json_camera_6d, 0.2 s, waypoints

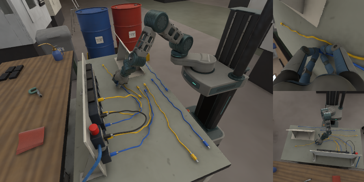R -143 -65 1024, -39 32 86, -10 92 -38, 14, tips 0 -11 159, 22 0 157, 0 22 157, -10 0 159. Base. Camera 632, -6 -76 -65
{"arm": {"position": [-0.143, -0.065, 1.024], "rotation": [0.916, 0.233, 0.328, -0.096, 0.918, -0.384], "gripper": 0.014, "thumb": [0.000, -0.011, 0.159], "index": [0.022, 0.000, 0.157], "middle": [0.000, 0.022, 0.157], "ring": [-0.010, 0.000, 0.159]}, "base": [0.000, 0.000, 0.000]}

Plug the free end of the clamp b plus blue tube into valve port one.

{"arm": {"position": [-0.144, -0.072, 1.018], "rotation": [0.915, 0.233, 0.328, -0.097, 0.918, -0.384], "gripper": 0.000, "thumb": [0.000, -0.001, 0.153], "index": [0.007, 0.000, 0.151], "middle": [0.000, 0.008, 0.151], "ring": [0.006, 0.000, 0.149]}, "base": [0.000, 0.000, 0.000]}
